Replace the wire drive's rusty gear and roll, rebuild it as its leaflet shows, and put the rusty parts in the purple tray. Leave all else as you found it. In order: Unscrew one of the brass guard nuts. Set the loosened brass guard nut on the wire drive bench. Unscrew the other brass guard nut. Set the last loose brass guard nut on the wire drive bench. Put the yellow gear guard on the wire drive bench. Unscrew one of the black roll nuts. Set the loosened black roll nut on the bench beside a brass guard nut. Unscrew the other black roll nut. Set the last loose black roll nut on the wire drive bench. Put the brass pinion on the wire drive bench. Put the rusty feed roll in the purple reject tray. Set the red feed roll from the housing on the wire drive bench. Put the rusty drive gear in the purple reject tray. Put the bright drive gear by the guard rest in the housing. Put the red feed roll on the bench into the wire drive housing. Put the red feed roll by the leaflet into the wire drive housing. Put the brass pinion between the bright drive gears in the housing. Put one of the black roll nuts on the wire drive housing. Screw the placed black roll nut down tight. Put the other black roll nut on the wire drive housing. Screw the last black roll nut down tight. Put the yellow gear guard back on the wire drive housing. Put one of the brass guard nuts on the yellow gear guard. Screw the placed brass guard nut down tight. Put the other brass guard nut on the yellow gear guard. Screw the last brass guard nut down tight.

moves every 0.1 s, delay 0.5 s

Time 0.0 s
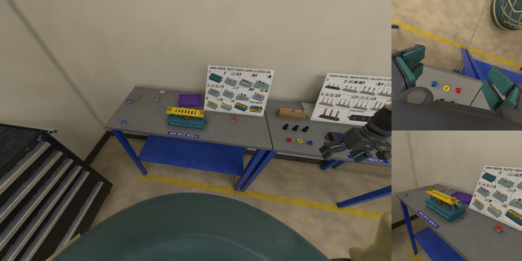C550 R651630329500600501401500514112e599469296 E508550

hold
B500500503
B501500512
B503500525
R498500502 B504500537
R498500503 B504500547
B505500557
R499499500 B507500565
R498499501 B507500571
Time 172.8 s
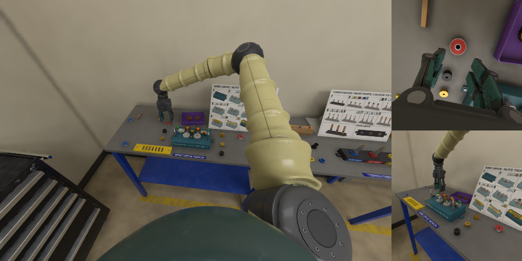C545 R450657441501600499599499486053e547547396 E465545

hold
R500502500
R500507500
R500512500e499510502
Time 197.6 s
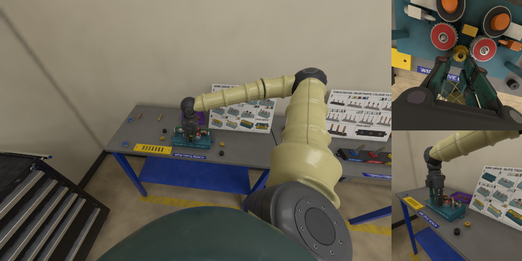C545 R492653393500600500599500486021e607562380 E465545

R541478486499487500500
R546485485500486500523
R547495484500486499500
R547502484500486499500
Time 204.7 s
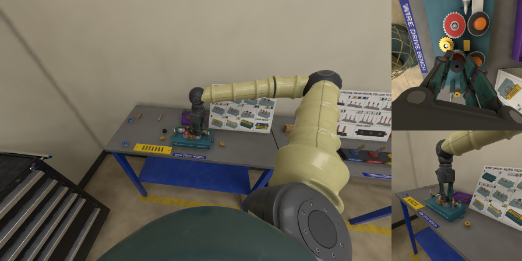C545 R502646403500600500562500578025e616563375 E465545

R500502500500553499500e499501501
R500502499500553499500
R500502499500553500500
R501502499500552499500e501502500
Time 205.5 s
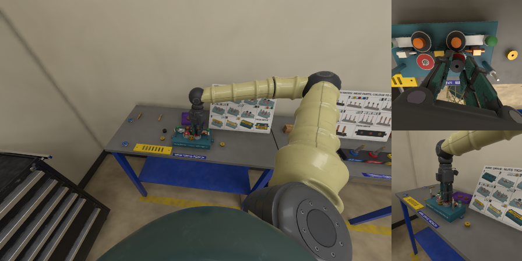C545 R502647403500600500579501439025e616563374 E465545

R501501499500552499500
R501501499500552499500
R501501499499553500500
R501501498500553500500e499503500
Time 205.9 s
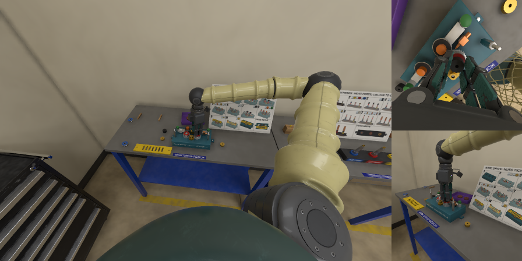C545 R502647403499600500513501401025e616563374 E465545

R500501498500553499500
R500501498499552500500
R500501498499552500500
R500501498499553499500e499502501
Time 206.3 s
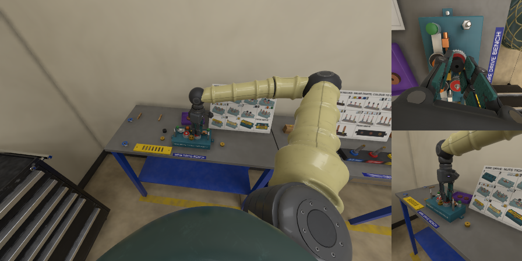C545 R502647403500600500440500420025e616563374 E465545

R500501498499553500500
R500501498500552500500
R500501498500553499500e498501501
R500501498500553500500
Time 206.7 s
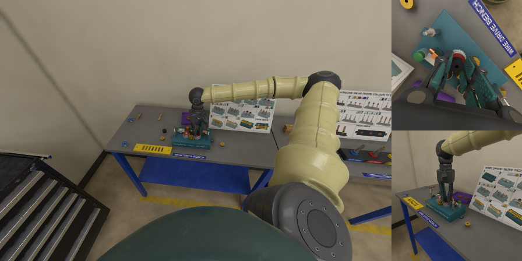C545 R502647403500600500401500486025e616563374 E465545

R500501499500552500500
R500501499499552500514e500501500
R499501499500538500511
hold
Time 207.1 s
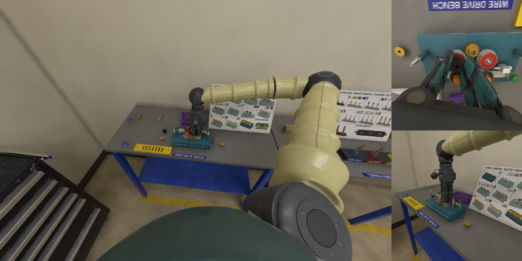C545 R502647403500600500420500560025e616564375 E465545

R499501499499488500500
R500501499499464500500
R500501499500451500500e500501500
R499499499500448500500
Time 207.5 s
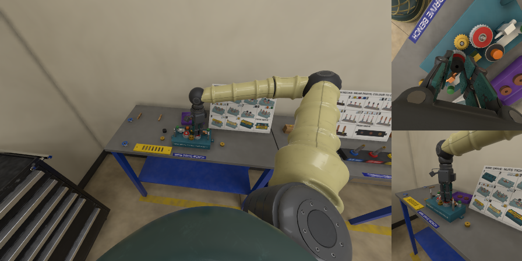C545 R502646403500600500483500599025e616563374 E465545

R499499499500449500500
R499500500500448500500e501500500
R500500500500447500500
R500499500500448500500
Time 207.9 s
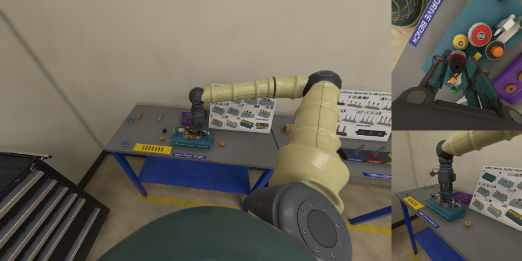C545 R502647403500600500456500590036e616563374 E465545

R499499500500448501500e502502499
R499500499499448500500
R500500499500448500500
R499499500500448500500e501499500
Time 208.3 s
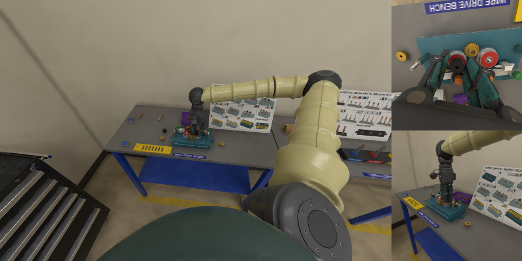C545 R502647403500600500405500532036e616563375 E465545

R500499499500449500500
R500499499500448500500
R499499500500448500500e501502500
R499500499500448500500
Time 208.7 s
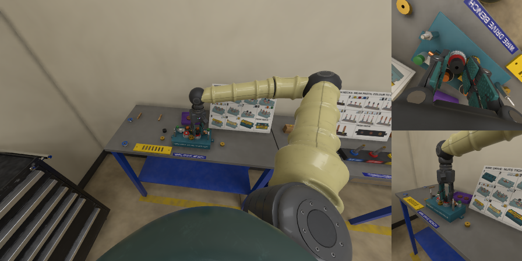C545 R502647403500600500411500455036e616563375 E465545

R500500499500448500500
R500499500500448500500
R499499500500448500500e501501500
R499500499499448500500
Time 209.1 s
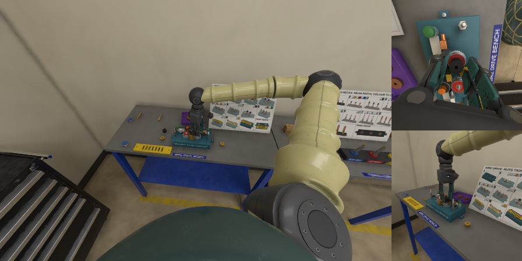C545 R502647403500600500459500409036e616562374 E465545

R500500499499449500500
R500499500500448501500
R500499500500448501500e502502499
R500500499500459500482
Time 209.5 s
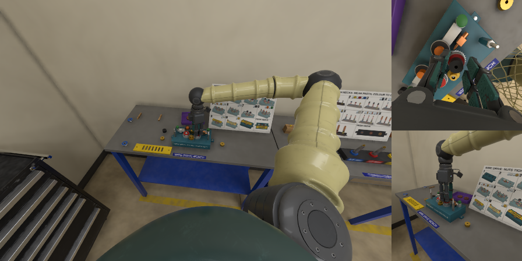C545 R502647403500600500545500410036e616563375 E465545

R499500499500478500500
R499499500500492500500
hold
hold
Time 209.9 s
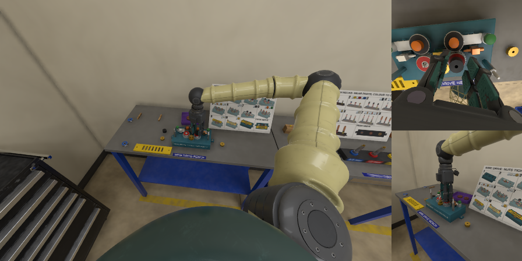C545 R502647403500600500595500468036e616563375 E465545

hold
hold
R500499499500521500500
R500499499500542500500
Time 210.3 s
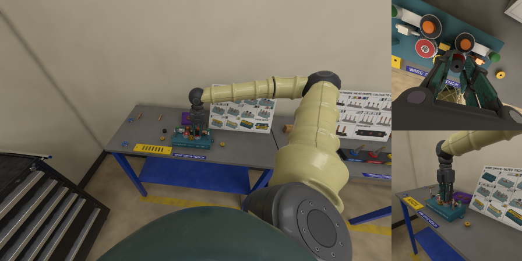C545 R502647403500600500600500498025e616563375 E465545

R500499499500550500500e502502499
R500499499500551499500
R500499499500551499500
R500499499500550499500e500500500
R500499499500550499500
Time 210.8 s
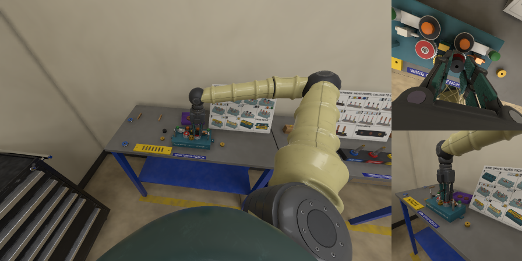C545 R502647403500600500597500477025e616563375 E465545

R501499499500550499500
R501499499500551499500e500501500
R501499499500550499500
R501499499500550499500
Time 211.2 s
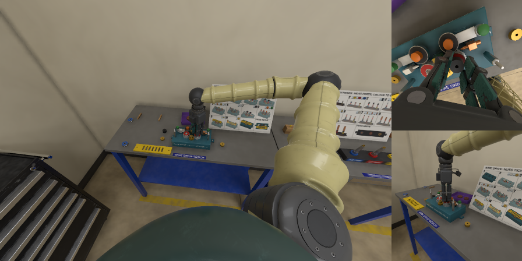C545 R502647403500600500554500416025e616563374 E465545

R501499499500551499500e498502501
R501499499500551499500
R501499499500551499500
R500499499500550499500
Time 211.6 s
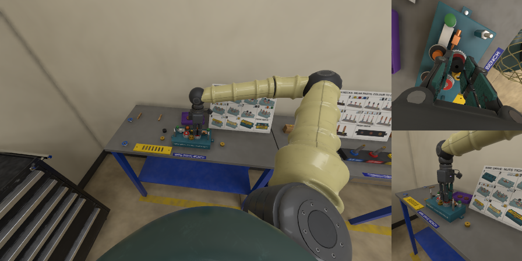C545 R502647403499600500481500402025e616563374 E465545

R500499498499550499500e501500500
R500499498500550499500
R501499498500550499500
R500499498500550499500e499502501
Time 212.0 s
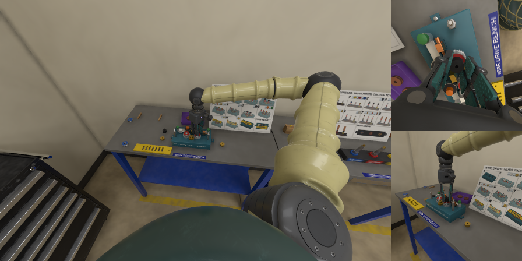C545 R502647403499600500418500442025e616563374 E465545

R500499498499551499500
R500499498499550500500
R500499498500550499500
R500499498500551499500e500500500
